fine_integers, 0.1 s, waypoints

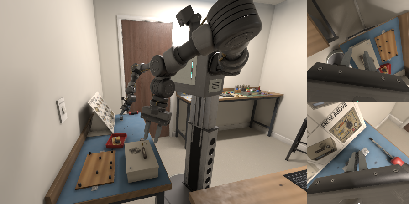R 342 -606 43, 36 -45 -82, -79 -62 0, 8. L 505 219 232, 25 -2 -97, 53 -83 15, 34. Base. Camera 762 637 518, -52 -81 -27, -84 54 0
34178,-60609,4349,24852,-12145,7965,772,50505,21925,23182,29058,8715,3596,3422,0,0,0

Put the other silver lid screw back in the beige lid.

34208,-60593,4655,24849,-12143,7968,0,50509,21909,23190,29057,8715,3595,3422,-2,-3,-6
